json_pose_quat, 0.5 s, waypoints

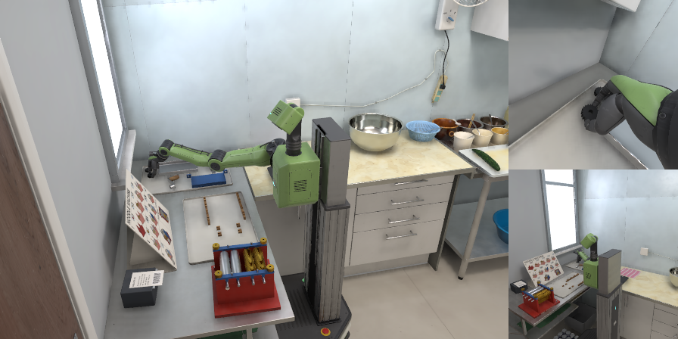R 698 -548 859, 28 12 -95, 36 -93 -1, 15, tips 15 28 124, 15 72 125, 7 44 66, -10 41 58. Base. Camera 482 1499 1973, -15 -86 -49, -98 19 -3
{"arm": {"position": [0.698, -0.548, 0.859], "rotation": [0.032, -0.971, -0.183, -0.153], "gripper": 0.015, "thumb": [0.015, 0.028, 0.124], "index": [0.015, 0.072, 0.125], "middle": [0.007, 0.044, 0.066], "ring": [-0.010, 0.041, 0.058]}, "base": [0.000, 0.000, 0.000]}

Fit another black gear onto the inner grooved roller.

{"arm": {"position": [0.698, -0.548, 0.886], "gripper": 0.001, "thumb": [0.016, 0.036, 0.122], "index": [0.017, 0.064, 0.124], "middle": [0.007, 0.045, 0.063], "ring": [-0.010, 0.042, 0.057]}}
